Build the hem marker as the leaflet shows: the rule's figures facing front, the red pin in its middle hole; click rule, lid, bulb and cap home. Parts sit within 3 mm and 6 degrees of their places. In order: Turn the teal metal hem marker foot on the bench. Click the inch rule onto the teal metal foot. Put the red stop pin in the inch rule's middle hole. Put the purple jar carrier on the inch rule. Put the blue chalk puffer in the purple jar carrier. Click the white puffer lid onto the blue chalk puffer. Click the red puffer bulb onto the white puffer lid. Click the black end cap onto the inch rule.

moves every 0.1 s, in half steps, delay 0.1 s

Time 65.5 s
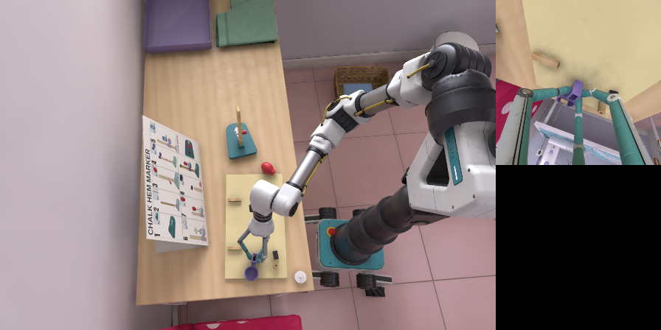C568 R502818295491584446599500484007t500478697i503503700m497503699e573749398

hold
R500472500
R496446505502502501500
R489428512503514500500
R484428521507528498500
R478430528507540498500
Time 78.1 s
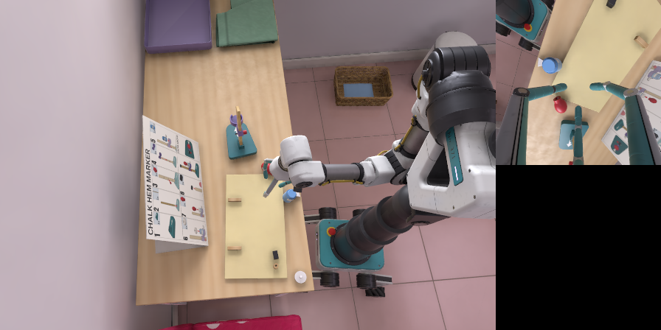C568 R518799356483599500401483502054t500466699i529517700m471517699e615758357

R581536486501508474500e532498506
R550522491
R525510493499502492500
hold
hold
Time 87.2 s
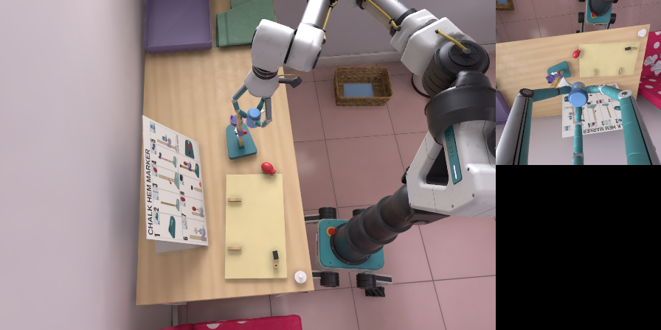C568 R500719383488599497450491414033t500477698i519512699m480512699e560667456

R497516636504464495500
R493532632504462495500
R482552623504460495500t500539484
R475570614504460495500
R466586596504458495500
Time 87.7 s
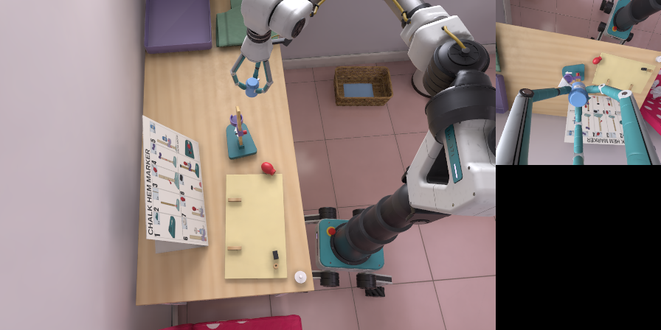C568 R498725412492600496475494403033t500478698i519512699m480512699e578666465

R458602578502460494500
R453612560501460496500
R449620546501462496500
R449622537501462498500
R448624532501464498500
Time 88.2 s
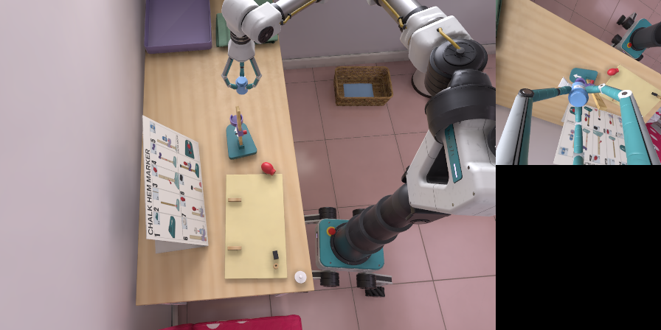C568 R489747427498600495503495400033t500478698i519512699m480512699e577672464

R460620510501468498500
R473610476500474500500
R492588448502484501500
R507560432502492501500
R512532444
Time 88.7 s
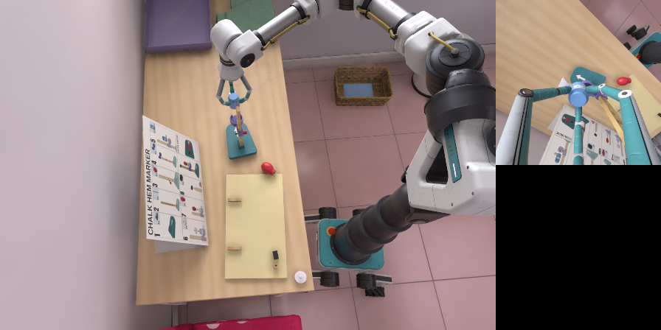C568 R482771426500600495522495403033t500478698i519512699m480512699e569682459

R510514464t500531489i455475476m545474475
Rt500526492i460478481m540477480
hold
R503496497
hold
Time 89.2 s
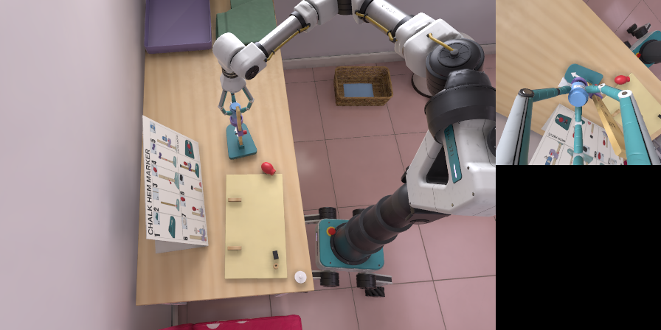C568 R484774420500600495523496403033t500477698i519511699m480512699e567684458

hold
hold
R503496497
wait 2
R502508494500498500500
R502520489499496502500
R502530489e495506496
R502528491
R501526496502498501500
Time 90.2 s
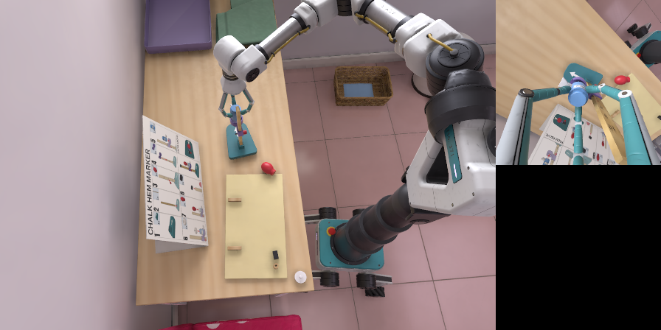C568 R484777419500600495524495403033t500477698i519511699m480512699e567685457

R501522496
R501516496
R503506497
hold
hold
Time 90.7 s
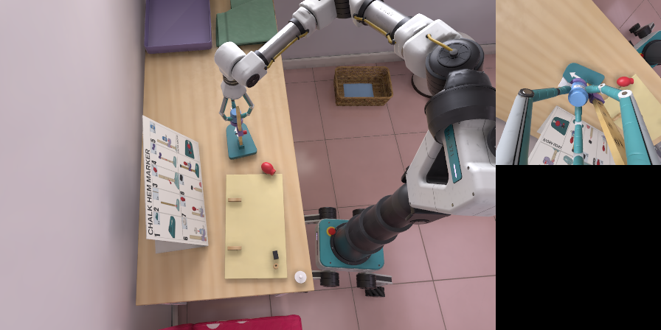C568 R483782418499600495525496403033t500477698i519511699m480512699e566687457

hold
hold
R503502497
R503508497
R503512497
R501512496
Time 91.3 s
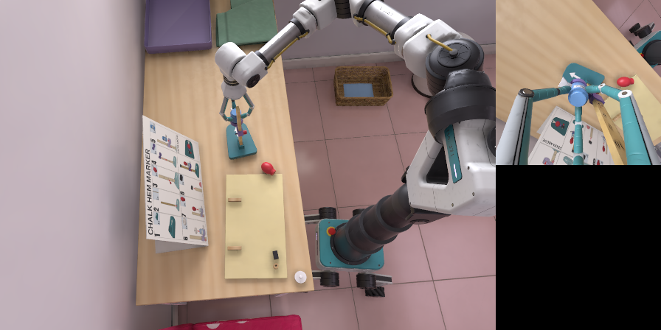C568 R484782418499600495525496403033t500477698i519511699m480512699e566687457

R501508498
hold
R503500497t500529490i457478478m542476477
Rt500533488i453475474m547473473
Rt500537486i448472470m551470469
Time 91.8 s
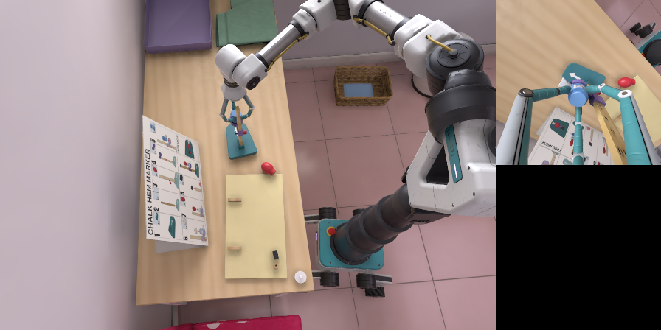C568 R484784418499600495525496403033t500477698i519511699m480512699e566688456

Rt500539484i446471468m553469466
Rt500521494i471484488m529483487
Rt500499500i500500501m500500501
Ri501501500m499501500
Rt500499500i501501500m499501500
Rt500499500i501501500m499501500
Rt500498500i502501500m499501500
Rt500493500i507504500m495503500
Rt500493501
Rt500496501i504502500
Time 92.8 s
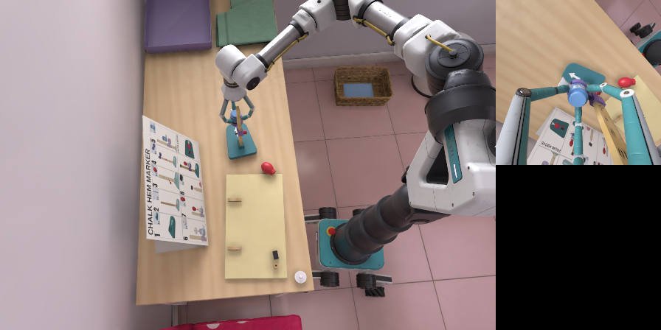C568 R484785418499600495525496403044t500471698i524514699m476514699e566688456

Rt500500501
hold
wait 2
R502470501t500498500i502501500m498501500
R500440506
R497408516
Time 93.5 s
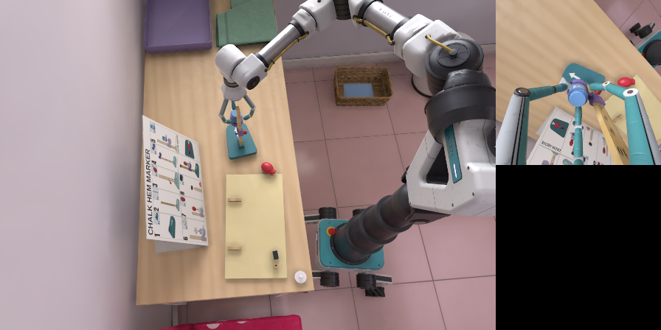C568 R484783418499600495525496403053t500467700i529517699m472517699e566688456

R495392527
R490380539
R486374543500500500500
R482376535503502508500
R482382524507504517500e518458516
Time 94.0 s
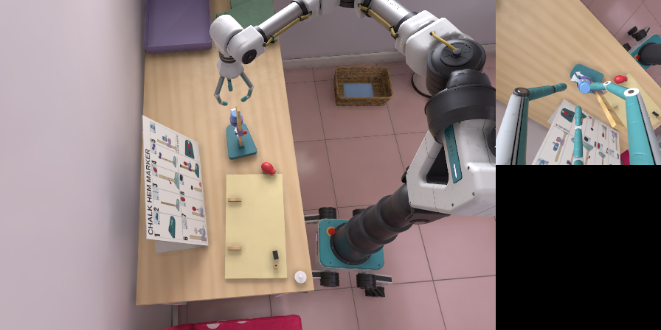C568 R481760426498600495525496403055t500466700i530517699m471517699e569680459

R481390510513508528500
R482398500516510536500
R481406491517510541500
R479412484517510544500
R482422469517510544500
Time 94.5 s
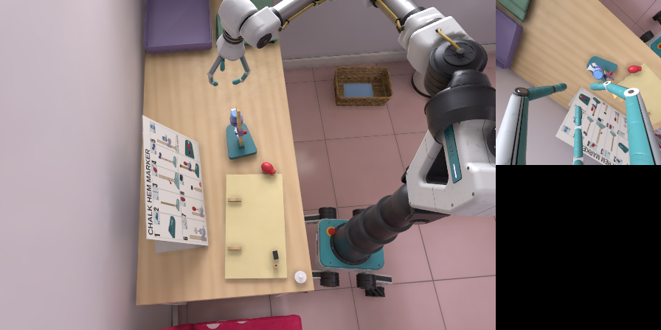C568 R475738428477597506519510402055t500466700i530517699m471517699e575673463

R485434450516510543500
R491452423511508539500
R496466401502506531500
R501484381493504520500
R504496371485502511500
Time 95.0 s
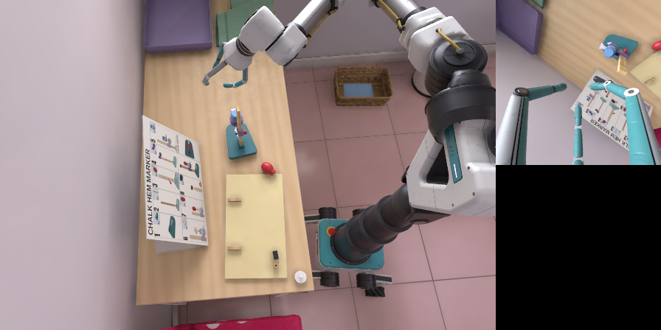C568 R471726416452586515508521403055t500466700i530517699m471517699e576673464

R510510365482500503500e450518475
R514520363482498500500e447522469
R517526363483498498500e446522468
R517530363483498498500
R517530363483498498500
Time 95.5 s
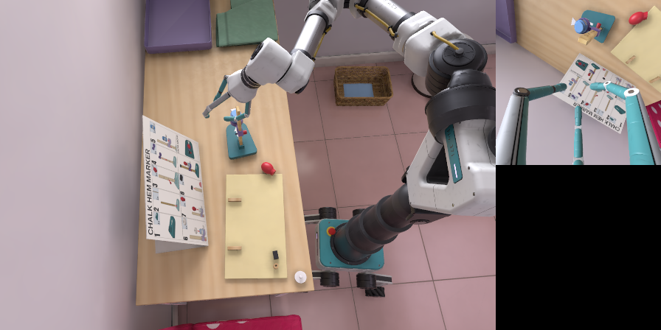C568 R473729387450586504508509401055t500466700i530517699m471517699e564678457

R518530364484498500500
R518530364484498500500
R518530364484498500500
R518530364483498498500
R518532364484500497500
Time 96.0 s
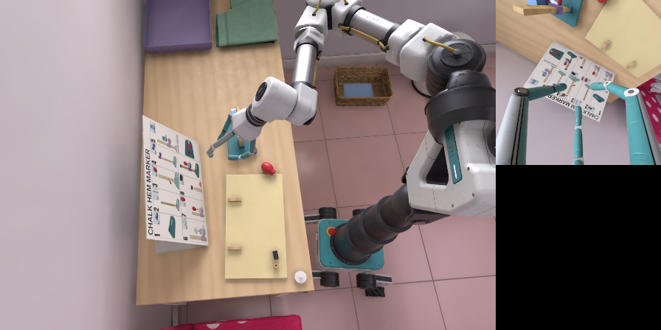C568 R476736359450587494509498400055t500466700i530517699m471517699e550687446

R518532364484500497500
R518532364484498500500e453542427
R523536365483498498500
R529542371483498498500
R537550376483498498500
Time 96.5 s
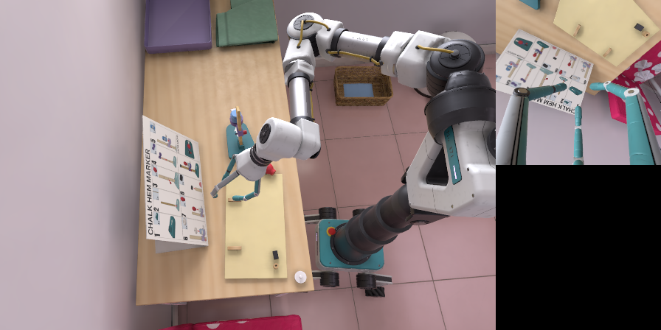C568 R480744330452586483509486401055t500466700i530517699m471517699e539696430

R543558381484498497500
R551564388488500492500
R558570394492502488500
R566578404500504482500
R571582413507504477500
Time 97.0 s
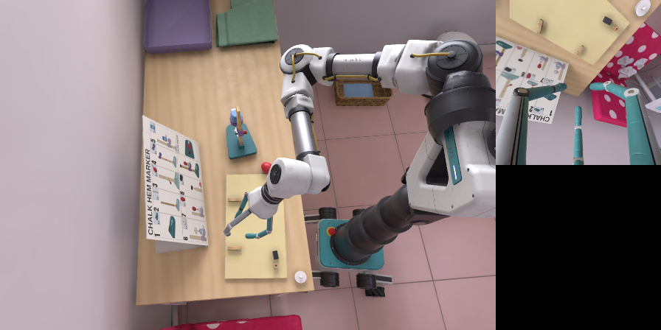C568 R489757306457587476508477403055t500466700i530517699m471517699e535709413

R577586424511504475500
R582590437513504477500
R586594448513504477500e510540431
R588596455513504477500
R588596458513504477500
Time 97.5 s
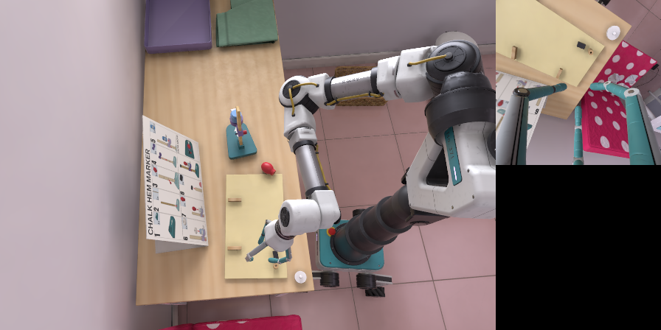C568 R506776292472595484501484401055t500466700i530517699m471517699e534719395

R589598459513504477500
R589598459513504477500
R591598460511504478500
R588596460511506478500
R587594462511506478500
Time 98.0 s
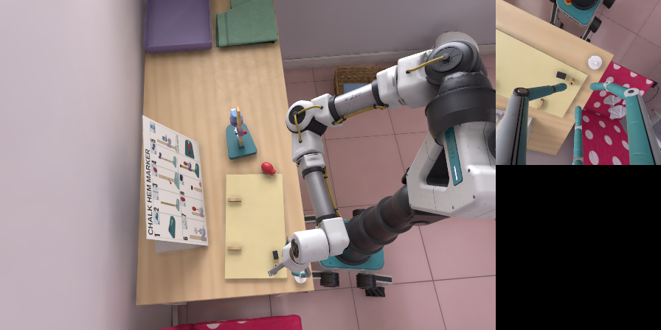C568 R526798285488599493496493400055t500466700i530517699m471517699e539728381

R573580466512504481500
R558564474508502485500
R536538484505502491500
hold
hold
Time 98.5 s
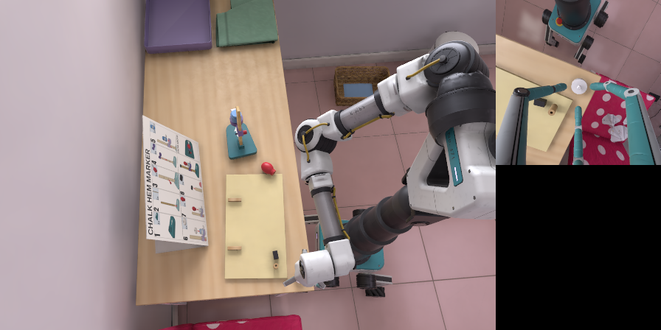C568 R539812279500600500493500400055t500466700i530517699m471517699e546735371

hold
hold
hold
R501500498
R501502498
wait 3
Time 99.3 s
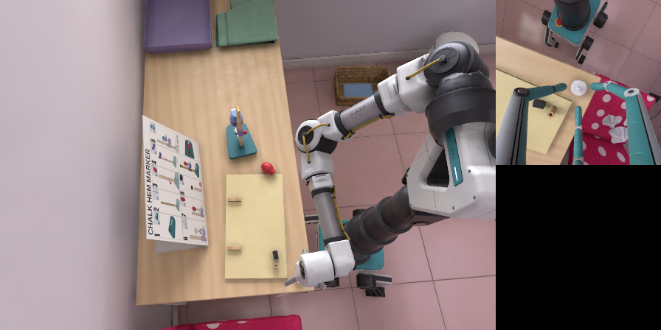C568 R539813279500600500493500400055t500466700i530517699m471517699e547735370

R501514498
R503528497
R503542497
R503544497
R503544497499498502500
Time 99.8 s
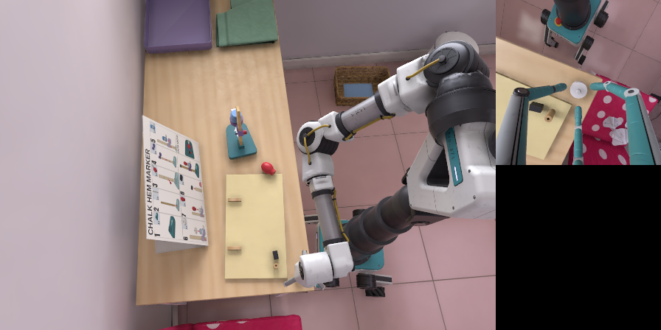C568 R540818279500600500493500400055t500466700i530517699m471517699e548736370

R501538496e504504498
R501526496
hold
R501504498
hold
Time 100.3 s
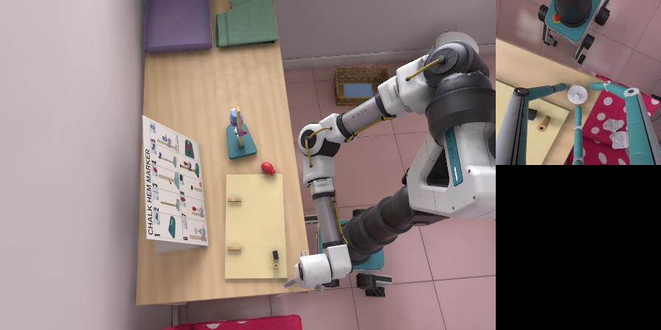C568 R540824279500600500494500400055t500466700i530516699m471517699e549737369

hold
Rt500505500i496498500m504498500
hold
Rt500505500
Rt500505500i496498500m503498500
Rt500505500m503498500
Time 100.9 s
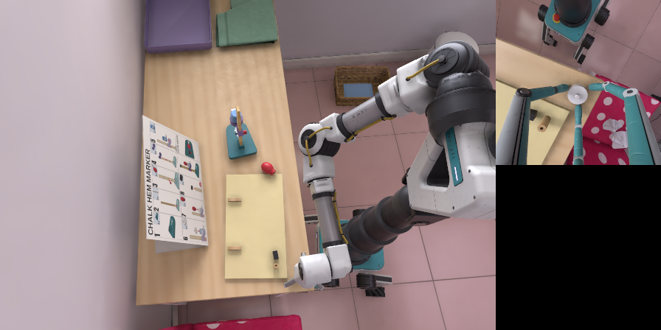C568 R540824279500600499494499400048t500471699i527515699m474515699e549737369

Rt500505500i496498500m503498500
Rt500505500i496498500m503498500
Rt500505500m503498500
Rt500501500i496498500m503498500
Rt500508497i490494497m510494497
Rt500525491i469482488m530482488
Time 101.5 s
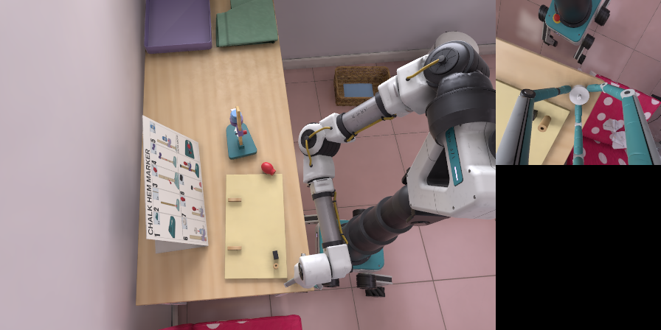C568 R540824279500600500494500400039t500476700i523514699m477513699e549737369

Rt500540483i452473475m548473475
Rt500543481i448470470m553470470
Rt500541482i447469470
Rt500539483m552470470
Ri448469471
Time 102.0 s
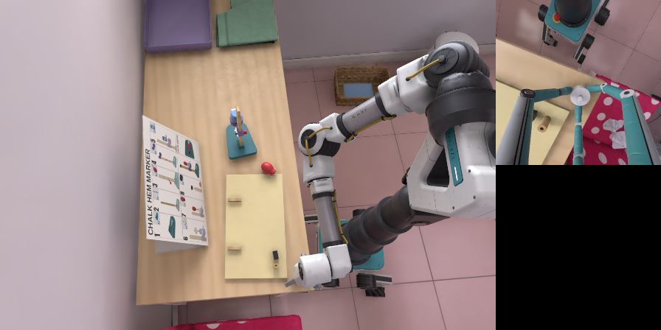C568 R540824279500600500494499400033t500481697i522513699m479512698e549737369

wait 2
R497472500
R490444505
R468418515496500507500i447469469m553471469
R446410528492500515500
R426406539489500522500
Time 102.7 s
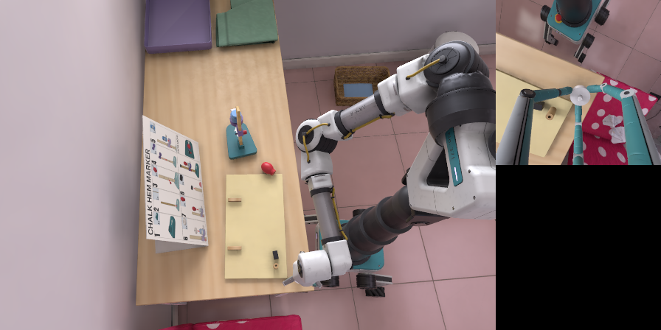C568 R537815280498600498494498400033t500481697i522513699m479512698e547736371

R415404542487500523500
R412404545487500523500
R411402544487500523500
R409402545488500526500m554472469e472452574
R409402545488500526500
